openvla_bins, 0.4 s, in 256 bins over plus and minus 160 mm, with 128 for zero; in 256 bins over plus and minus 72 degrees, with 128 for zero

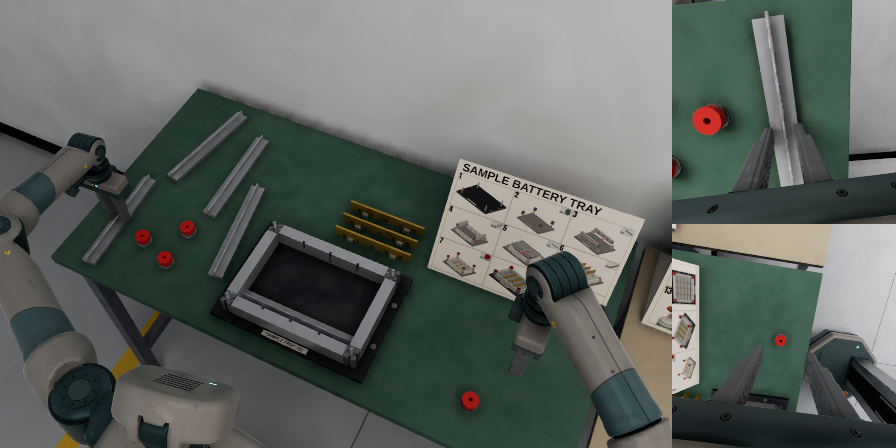R 335 232 1206, 3 58 81, -45 74 -51, 60. L -582 -26 1795, 3 58 81, -92 -30 25, 30. Base. Camera 1455, -3 -58 -81

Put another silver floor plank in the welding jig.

128 128 128 128 128 128 120 128 128 129 128 128 128 0 128 128 128
